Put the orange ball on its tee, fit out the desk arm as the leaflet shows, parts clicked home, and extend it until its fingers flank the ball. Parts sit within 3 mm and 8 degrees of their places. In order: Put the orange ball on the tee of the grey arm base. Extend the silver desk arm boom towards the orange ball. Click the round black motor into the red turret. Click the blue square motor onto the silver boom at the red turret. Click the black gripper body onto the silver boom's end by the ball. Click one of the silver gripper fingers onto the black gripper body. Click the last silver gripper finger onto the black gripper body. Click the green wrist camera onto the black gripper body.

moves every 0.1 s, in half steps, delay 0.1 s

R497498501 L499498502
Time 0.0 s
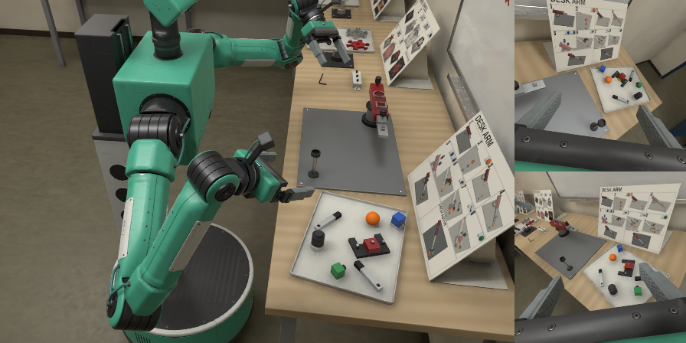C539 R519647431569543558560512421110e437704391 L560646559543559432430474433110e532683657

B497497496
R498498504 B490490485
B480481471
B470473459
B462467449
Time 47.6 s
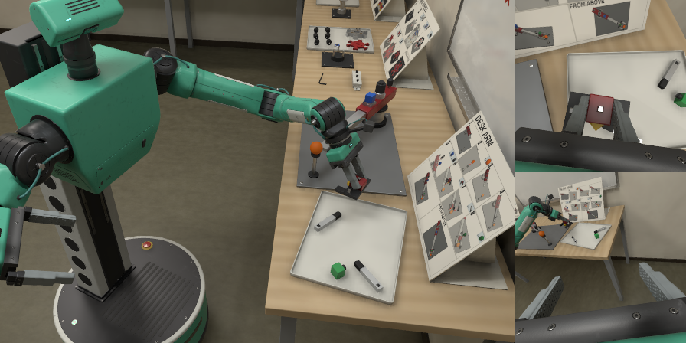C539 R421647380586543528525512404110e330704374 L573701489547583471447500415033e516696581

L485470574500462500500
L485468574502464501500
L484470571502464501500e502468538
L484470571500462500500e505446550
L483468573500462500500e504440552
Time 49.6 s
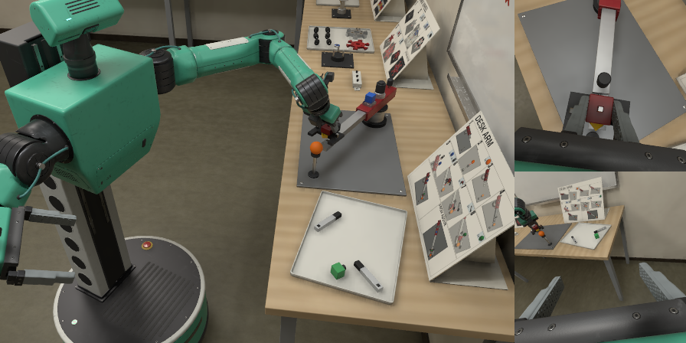C539 R421647380586544528525512404110e330704374 L559697547537583542575500434033e513658613

hold
hold
hold
L499502497
Re498498499 L500508491e506494489
L499514493e504492493
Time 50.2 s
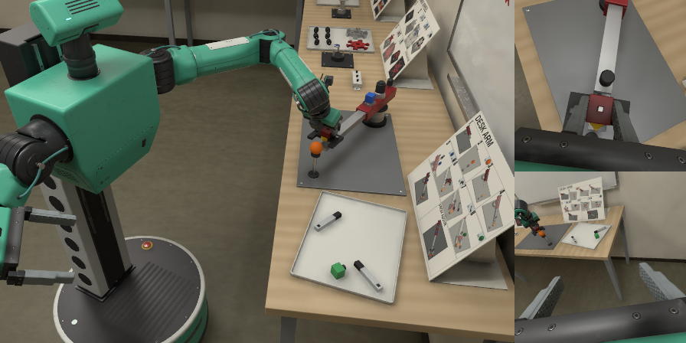C539 R421647380586543528525512404110e330704375 L559699547535583543577500436033e513657612

L498516499e501494498
L498520504e498498499
L498518504
L499508502
hold
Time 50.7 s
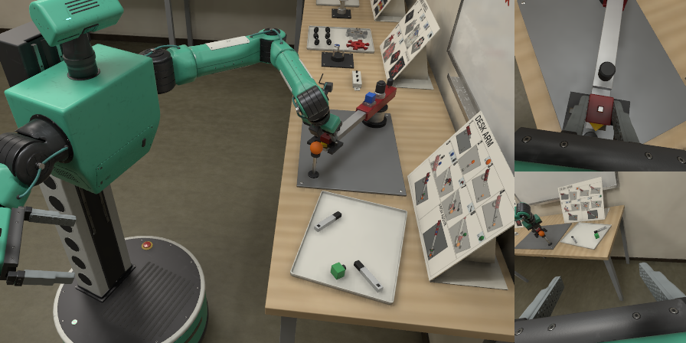C539 R421647380586543528525512404110e330704375 L559704546535583543577500436033e514656611

hold
L502506501
L502504501
L502500501
L499496502
hold
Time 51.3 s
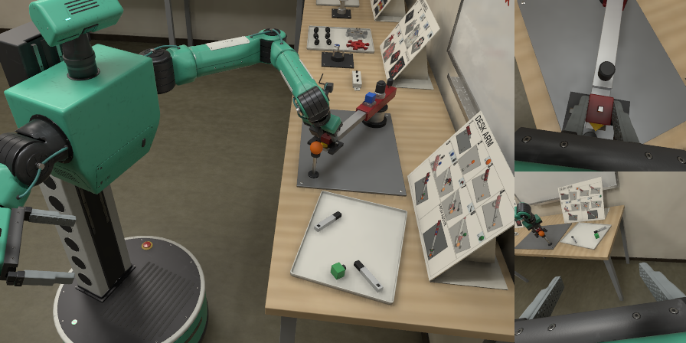C539 R421647380586543528525512404110e330704375 L559704546535583543577500437033e514656611

hold
hold
L499496502500502500514
L499496502500502500507
hold
hold
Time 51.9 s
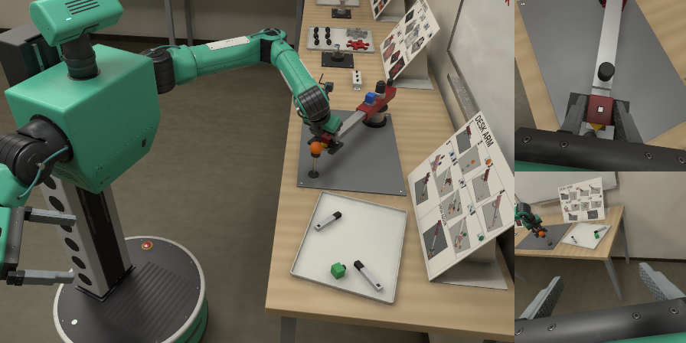C539 R421646380586543528525512404110e330704375 L559703546535583543577500436040e514656611

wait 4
L498500499
hold
hold
hold
L497466501e500474500
L497438494e501444494
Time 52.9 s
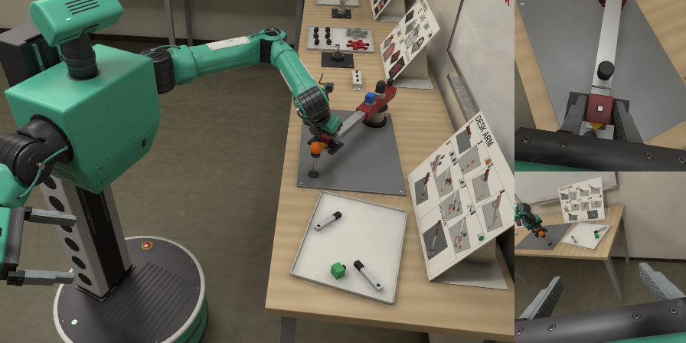C539 R421647380586543528525512404110e330703375 L559703545535583543577500436040e514654611

L491442459497502501500e512432465
L485466419496506503500e522434434
L485486397496508503500e527442412
L483502393495508504500e528472406
L482510395495508504500e524480404
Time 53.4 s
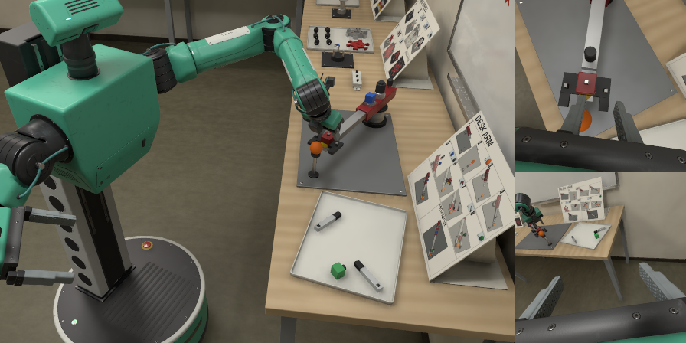C539 R421647380586544528525512404110e330704375 L557693530536585539574500433040e518640599

L482514395496508503500e518474403
L482516395496508503500e515488404
L482518395496508503500e513504405
L483524396495508504500
L483532400494508503500
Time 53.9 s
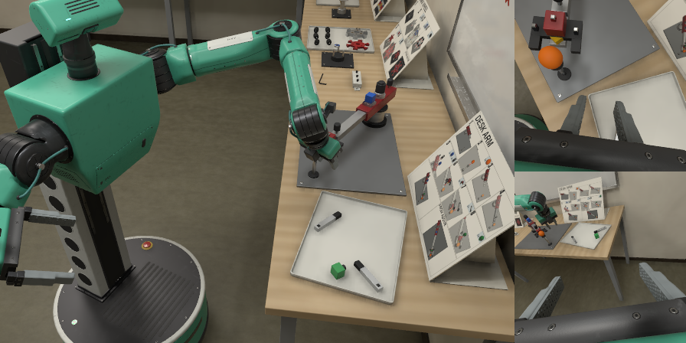C539 R421647380586544528525512404110e330704375 L552698500535587534569501427040e522636572

L484548407494508503500
L486562420496510503500
L491566450496508503500
L496560478496506503500
L499534497
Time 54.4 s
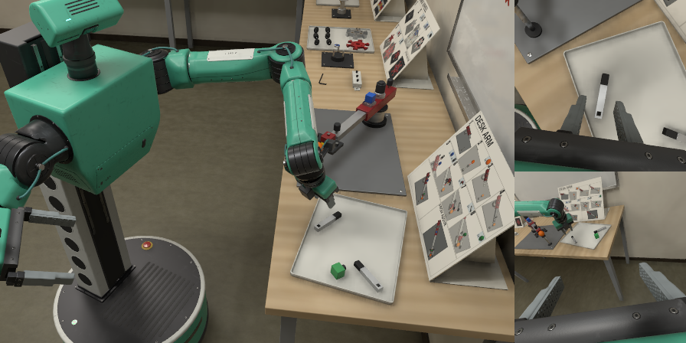C539 R421647380586543528525512404110e330704375 L548712476534589529563501423040e523644552

hold
L499498502
hold
L501502503498500499496
L507518508
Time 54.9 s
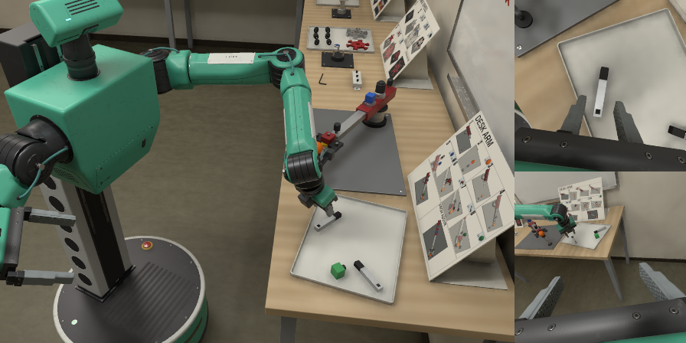C539 R421647380586543528525512404110e330704375 L548717475534590528562500422040e523647551

L514536512500500500500
L515546510
L511548508
L506542506e500520491
L503534504e499514493
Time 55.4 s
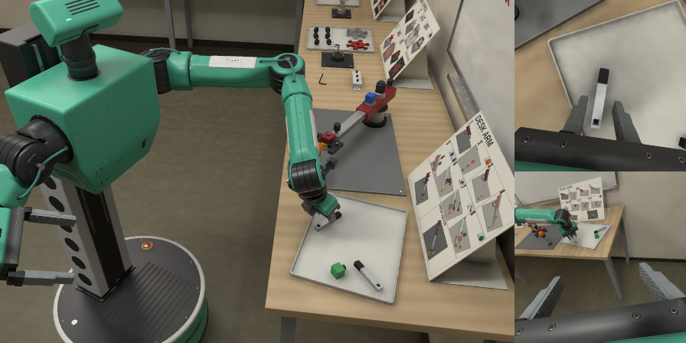C539 R421647380586543528525512404110e330704375 L551728477534590528562500422036e524653551

L499520502
hold
hold
hold
L499498502500500500464
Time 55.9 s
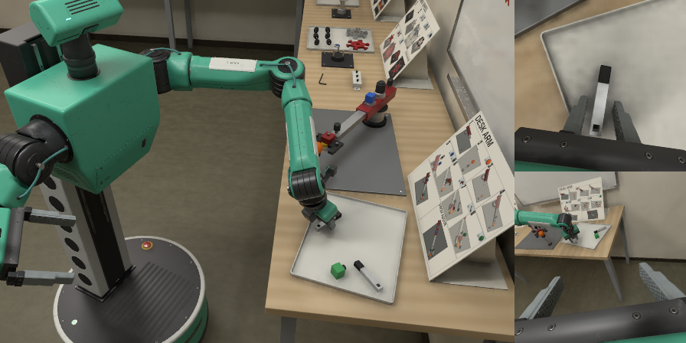C539 R421647380586543528525512404110e330704375 L551731477534590528562500422036e524654551

hold
hold
hold
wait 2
L501476503500506500500
L501454507500512500500
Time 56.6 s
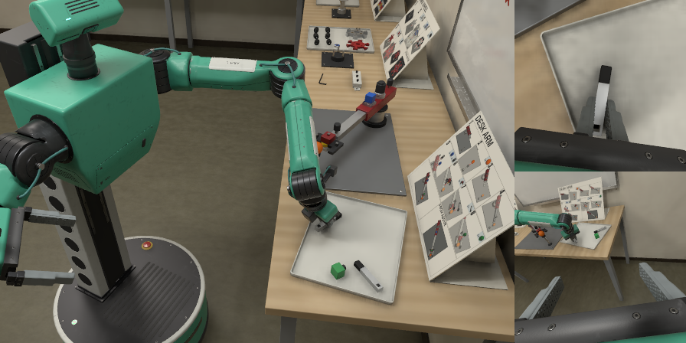C539 R421647380586543528525512404110e330704375 L551731477534590528562500422015e524654551

L505444521500522500500
L507448533500530500500
L510460537500534500500
L507472533499536502500
L506480526499538502500
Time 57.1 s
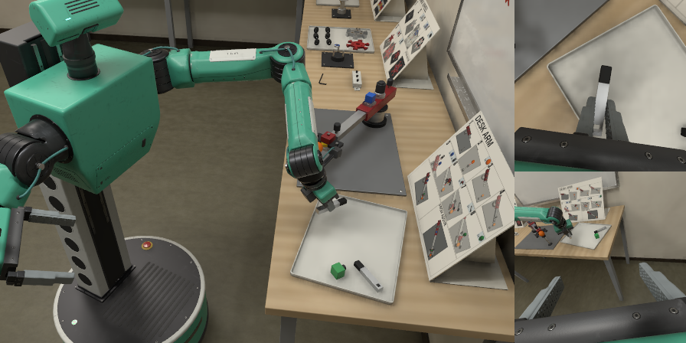C539 R421647380586543528525512404110e330704375 L553719483540590519543500410015e524646562

L506484519500538500500
L505486516500536500500
L504486518500536500500e494486540
L503484520500536500500e493488542
L503484520500536500500
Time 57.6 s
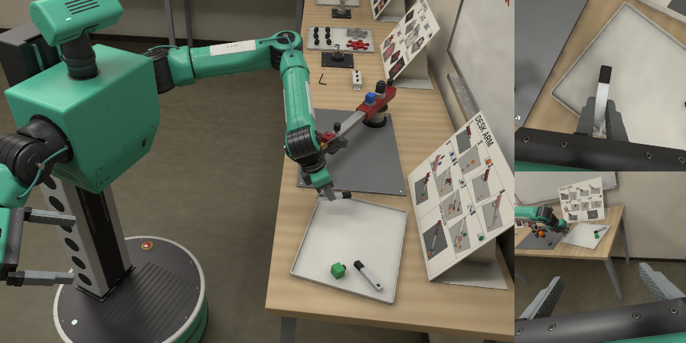C539 R421647380586543528525512404110e330704375 L554714488544590502505500400015e523643579

L505484521499536502500
L504486522499536502500
L503484524500536500500
L503484524500536500500
L505482525500536500500
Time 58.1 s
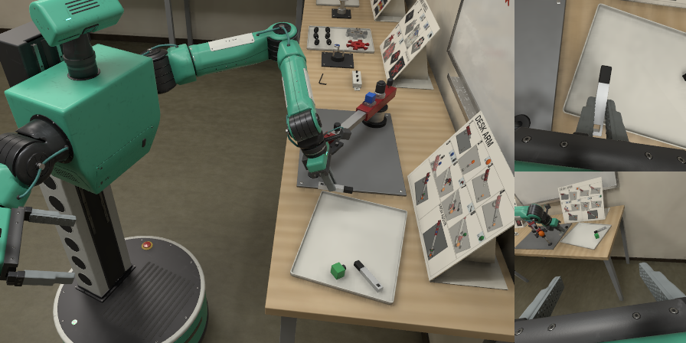C539 R421647380586543528525512404110e330704375 L556711493542590489474500403015e521643590

L504484527500538500500
L504482527500538500500e483496543
L504482527499536502500
L503482529499536502500
L502482530498536499500
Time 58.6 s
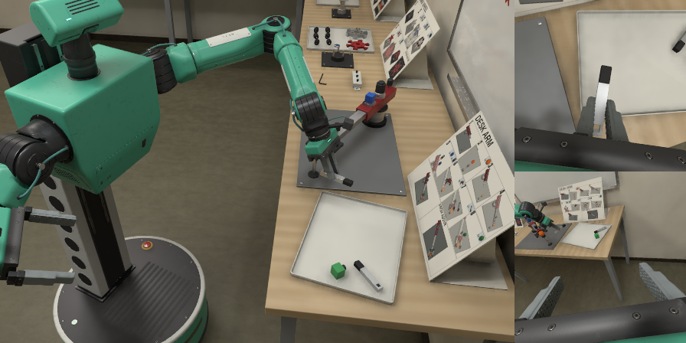C539 R421647380586543528525512404110e330704375 L557706500536590475442500419015e516642603

L502482530498536499500
L502482530500536500500
L502482530502538501500
L503482529500538500500
L503482529499536502500
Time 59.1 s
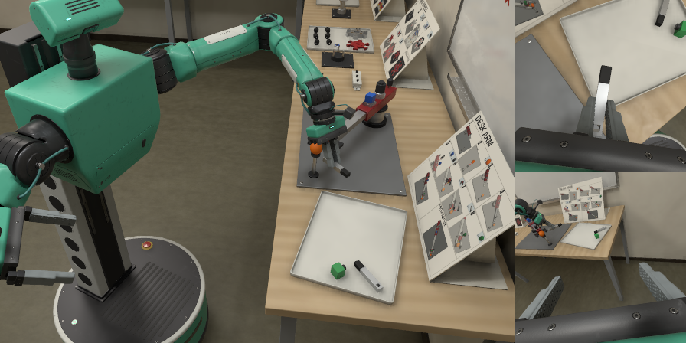C539 R421647380586543528525512404110e330704375 L558701509524590463415500447015e510645616

L501484528500536500500
L499486527500538500500e490498515
L499488527500536500500e492498511
L500486525500536500500
L500488525500538500500
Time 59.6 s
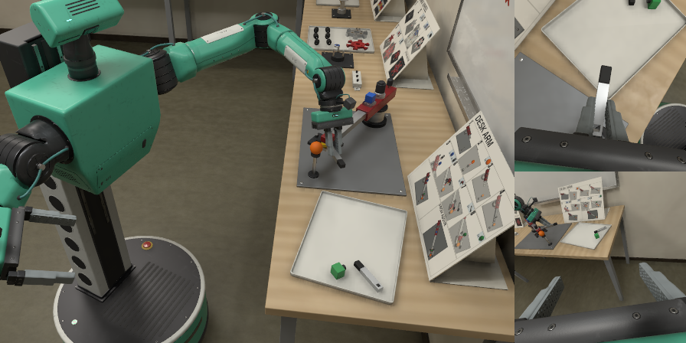C539 R421647380586543528525512404110e330704374 L559698515511590457403500475015e508646620

L501490523500538500500
L499490522500536500500
L498490521500536500500
L498492521500536500500
L499494520500536500500
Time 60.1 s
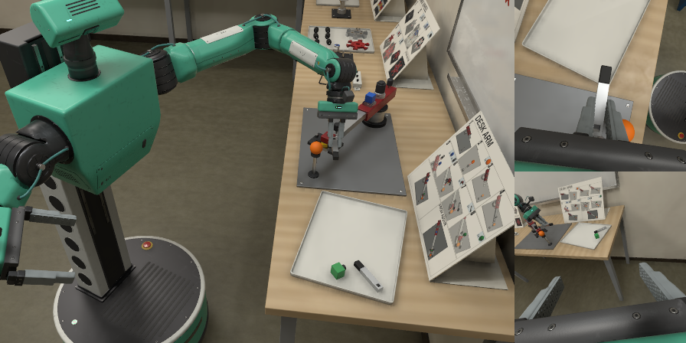C539 R421647380586543528525512404110e330704374 L559695521495590456401500511015e507647621

L498496521500536500500
L499498527500536500500
L501502532500538500500
L500508530500536500500e508500489
L499516522500534500500e510498485
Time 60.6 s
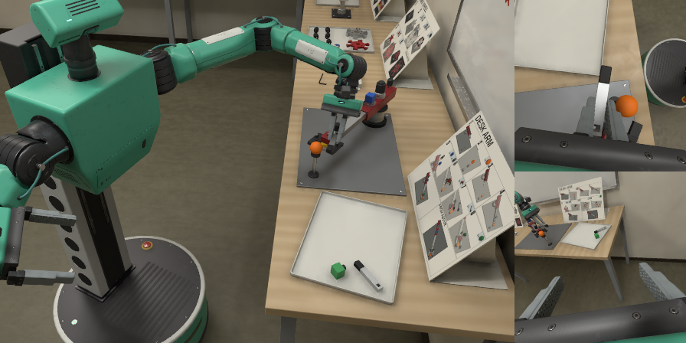C539 R421647380586543528525512404110e330704374 L559695528480590460411500545015e509649620

L498518512500528500500
L497514505500520500500
L498506504501510498500
hold
L497498501500500500500
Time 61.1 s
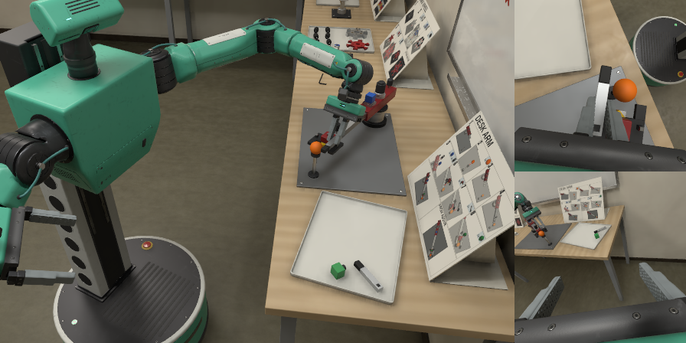C539 R422647380586544528525512404110e330704375 L559699531472590466423500563015e510649617

hold
hold
L497502496
L497506494500502500500
L496512495
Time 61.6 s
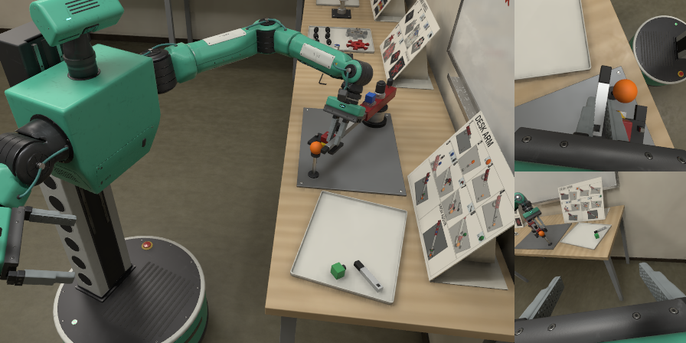C539 R421647381586543528525512404110e330704375 L559700530472590466423500564015e511650617

L497518501
L497522501
L497524501
L498516499
hold
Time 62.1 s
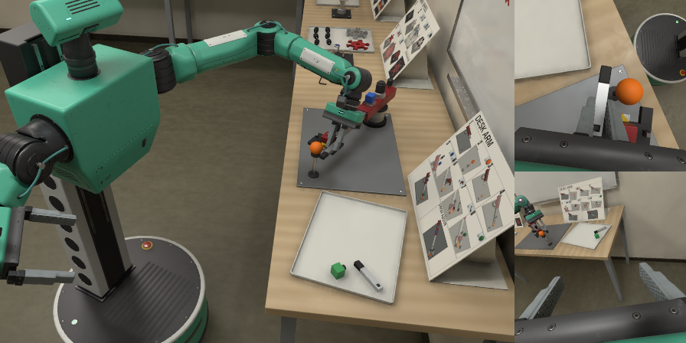C539 R421646381586543528525512404110e330704375 L559705530472590466423500564015e511651617

hold
hold
L495506502
L492506502
L494502503
